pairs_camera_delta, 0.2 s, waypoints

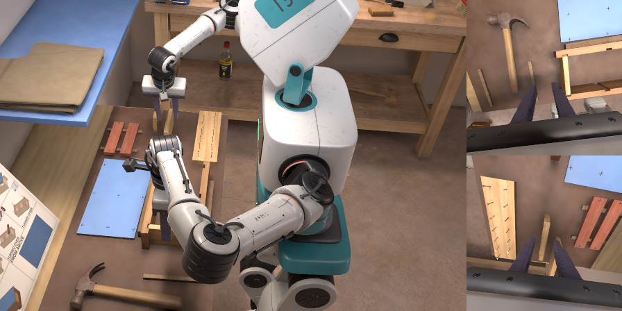R -216 -131 1665, -5 55 83, -100 -7 -1, 44. L -161 181 1253, -7 75 66, 5 -66 75, 36. Base. Camera 1974, 6 -75 -66

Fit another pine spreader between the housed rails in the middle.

R: position x=-3 y=+34 z=+29 rotation rx=+0.2 ry=+0.4 rz=+0.1 | L: position x=+0 y=+0 z=+0 rotation rx=+0.1 ry=-0.1 rz=+0.1 | base forward=+0 left=+0 turn_left=+0.0
